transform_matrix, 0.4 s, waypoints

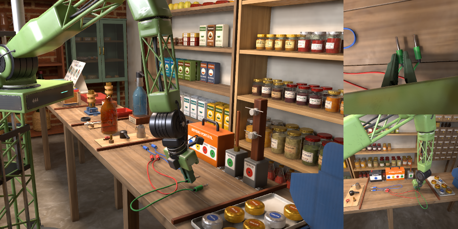R 829 -143 18, 25 34 -91, 81 -59 0, 13. Base. Camera 1016 -1151 501, -24 94 -24, 97 25 0
matrix: 0.536 0.807 0.247 0.829 0.731 -0.590 0.342 -0.143 0.422 -0.003 -0.907 0.018; gripper: 0.013
base: 0.000 0.000 0.000

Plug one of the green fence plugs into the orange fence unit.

matrix: 0.582 0.767 0.270 0.830 0.695 -0.642 0.325 -0.077 0.422 -0.002 -0.906 0.048; gripper: 0.000
